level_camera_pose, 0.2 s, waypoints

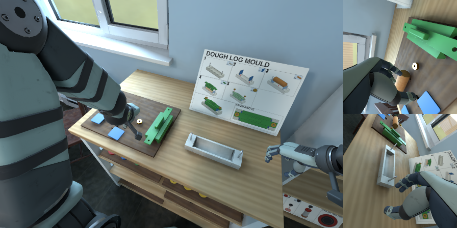R 320 442 198, 0 100 1, -56 -1 83, 44, tips 12 11 104, 20 67 105, 5 67 105, -9 34 56. L -169 471 400, -39 91 16, -40 -1 -92, 30, tips 13 -10 105, 13 -69 106, 5 -37 62, -9 -33 55. Base. Head 24 47. Camera 1400, 0 73 68, 100 0 0
R580611299500600501444499583044t500500500i500500500m500500500r500500500 L458618350461591516460499408030t500500500i500500500m500500500r500500500 B500500500 E500500

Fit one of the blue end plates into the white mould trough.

Rr500501500 L454620350452585521460500409045t500511500i500489500
